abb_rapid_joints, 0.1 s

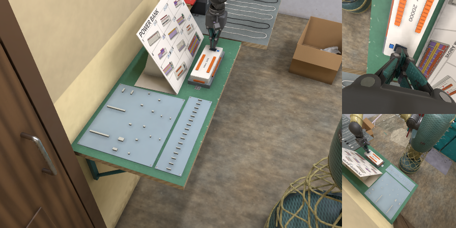R joints 168 62 2 112 -69 -70 -52, 594 -548 69, 1 0 -100, 96 -28 1, 0. Torso joints 521. Camera 651 665 926, 8 -67 -74, -100 -9 -3
MoveAbsJ [167.7,62.4,1.9,112.3,-68.6,-69.7,-52.0], vmax, fine, tool0;
g_MoveTo 0.0;
Set_torso [520.8];

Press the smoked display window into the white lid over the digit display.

MoveAbsJ [167.3,62.0,2.0,112.5,-68.7,-69.4,-51.6], vmax, fine, tool0;
